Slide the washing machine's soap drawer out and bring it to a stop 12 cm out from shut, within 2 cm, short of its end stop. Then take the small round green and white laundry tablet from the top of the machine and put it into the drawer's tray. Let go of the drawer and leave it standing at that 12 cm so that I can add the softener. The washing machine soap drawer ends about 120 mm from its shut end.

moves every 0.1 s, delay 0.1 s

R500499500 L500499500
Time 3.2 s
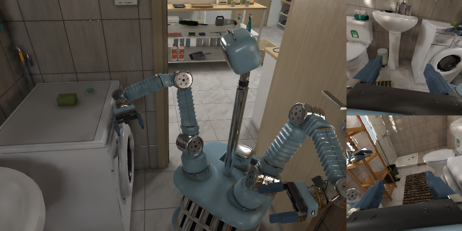C534 R456655454533516407406513468094e512630528 L571655363402521500501504600094e630629442

R499493506501503500500 L493500506498501501500
R498485514503507499500 L482502514494503502494
R496477524505512499500 L471505522490504504500
R492474530507516499500 L463507528487506505496
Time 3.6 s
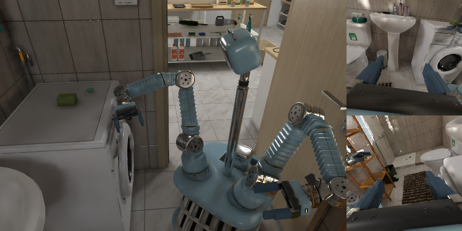C534 R455650458525520405404515477094e518630530 L564657368402518502504511599088e631629444

R489474534508518499500 L458509532485506505500
R486477535508519498500 L456509533485506505496
R482482535507519498500 L455509534485507505500
R479486536507518499497 L456509534485507505496
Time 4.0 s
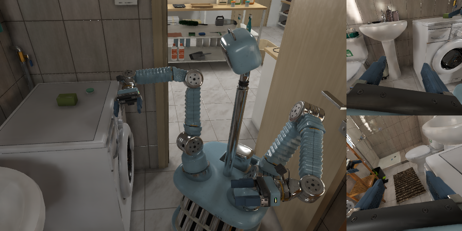C534 R449641473501530404402518505094e528630532 L546661381401512507511532594080e634631447

R476491537507518499500 L456509533485507505500
R472495538508518499500 L456509533485506505496e498497486
R469499538508518498500 L456509533485506505500e495496481
R467502539508518498496 L456509533485507505496e492495475
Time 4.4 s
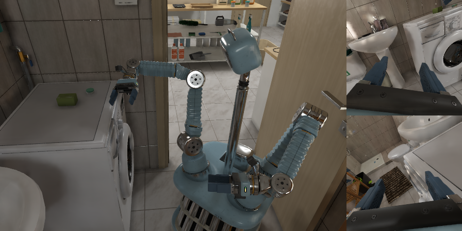C534 R438639488478540411407518531091e529629529 L528665394401508514516552584072e634630441

R467503539508519498500 L456510533485507505500
R467503539508519499500 L456509533485507506496
R466504539508519499500 L456509533485507506500
R466504539507518499497 L457510533485506505496
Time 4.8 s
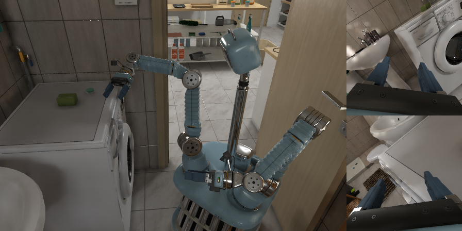C534 R425641504458550424418516556087e524628526 L510669407403504523520569569064e628628427

R466504540508518498500 L456510533485506505500
R467504541508519499500 L456509533485507506497
R467504541508519499500 L457509533485507506500
R468503541508519499497 L457509533485507506496
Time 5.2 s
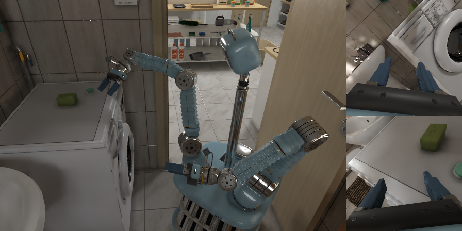C534 R411643521442558443436510576084e517628523 L491674421405503531520584551057e614628409

R468503541508518498500 L457510533485506505500
R469503541508518499500 L456510533485506505496
R472503536507516499500 L456510533485507505500
R478502529505513500500 L456509533485507506496
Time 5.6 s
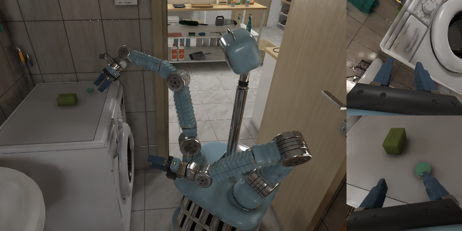C534 R398645537432564465456503590081e506629522 L473678434408504539517594530049e593633396

R487501518504509500500 L457510532486506506500
R495499508 L458510532485506505496
L457510532485506505500e449517503
R501498500 L456509532485506505500
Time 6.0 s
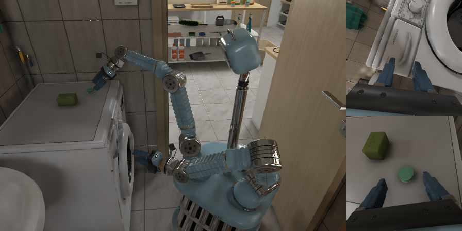C534 R395645542430566473464500593081e504629521 L455683448412507546512599509041e572638395

L460508528488505505500
L465505523492504503500
L472502516496502502500
L480499511
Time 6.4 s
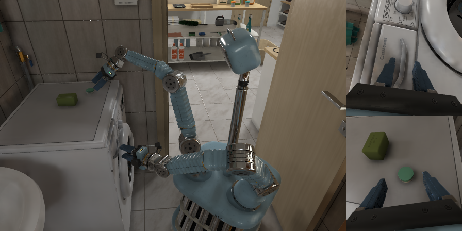C534 R394645541430566473464500593081e504629521 L441686457414509551508600496041e557645399

L489498505
L495498502
hold
L501498499500500500460
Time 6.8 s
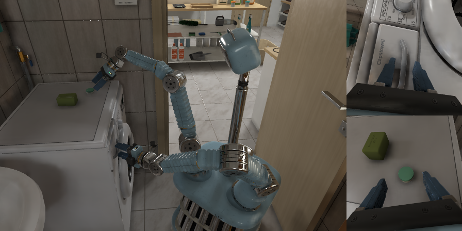C534 R395645541430566473464500593081e504629521 L437686459414509551508600496041e554646400

hold
hold
hold
hold
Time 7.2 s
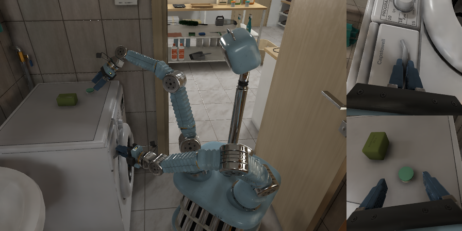C534 R395645541430566473464500593081e504629521 L438686459414508551508600496012e554646400

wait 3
R502497500
R502496500
hold
hold
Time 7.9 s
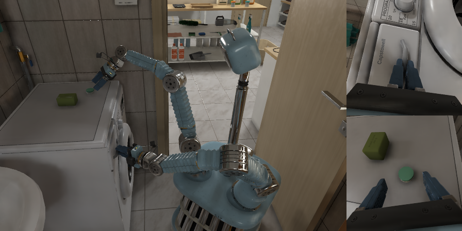C534 R395645541430566473464500593081e504629521 L438686459414508551507600497012e554646400

hold
L511499501
L522499502
L531499503
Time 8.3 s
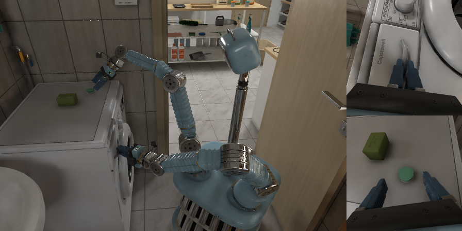C534 R395645541430566473464500593081e504629521 L441686459414508551507600497012e557644401

R502498500 L534499503
L536499504
L535499504e525486502
L535499504e525487502
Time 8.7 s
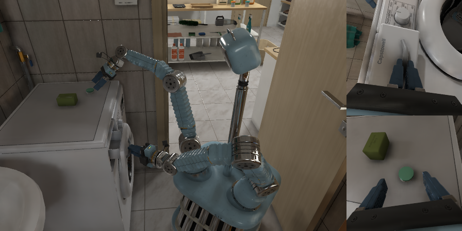C534 R395645541430566473464500593081e504629521 L455686460414507550507600498012e566638402

L534499504e525488504
L530499503e522489505
L523499503e517492504
L513499502e510495502
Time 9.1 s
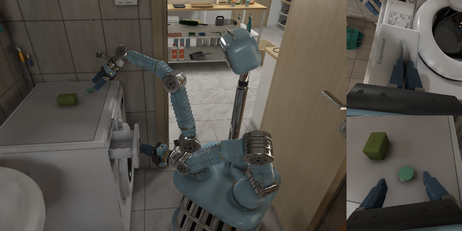C534 R395645541430566473464500593081e504629521 L466686461414507551507600498012e575634403

hold
hold
hold
L501499501497500500516
hold
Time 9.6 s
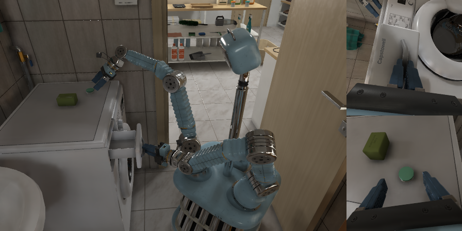C534 R395645541430566473464500593081e504629521 L468686462414507551507600498014e576633403

hold
hold
L508498494498500498512
L521495485497500494500
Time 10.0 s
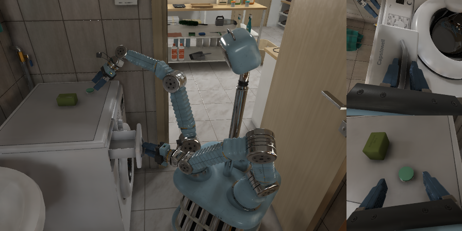C534 R395645541430566473464500593081e504629521 L468686461414510550508600495040e577633403

L529491473495500491500
L529488465494501490500
L523487461494500490500
L517488464494500491500
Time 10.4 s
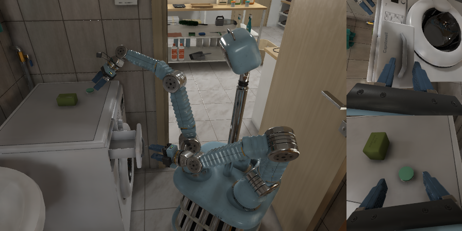C534 R395645541430566473463500593081e504629521 L479682449417524550521597488040e597630402

L511491473496500493500
L506495486498500496500
hold
L501498500
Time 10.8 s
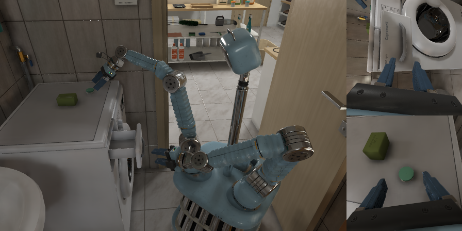C534 R395645541430566473464500593081e504629521 L482680442418531548527595484040e603629402

hold
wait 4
L502497501
hold
hold
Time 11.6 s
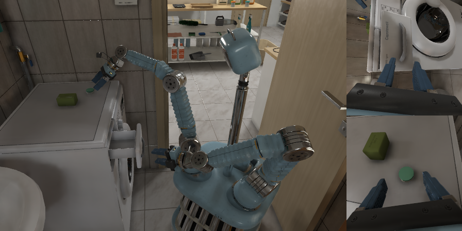C534 R395645541430566473464500593081e504629521 L482679442418531548527595484040e603629403

hold
R493503499500500500493
R485508498500500500489
R482511497
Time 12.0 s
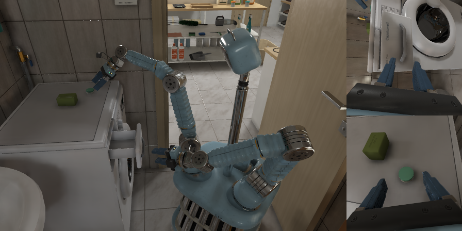C534 R393646541430566473464500593072e501630521 L482679442418531548527595484040e603629403

R485509497500500500496
R489507497
R492506497
R496504498
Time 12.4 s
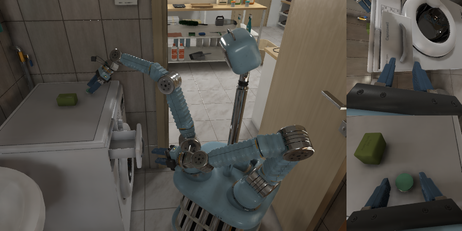C534 R387650540430566472463500593066e497631521 L482679442418531548527595484040e603629403

hold
R501498500
R501497500500500500460
R501498500500500500460
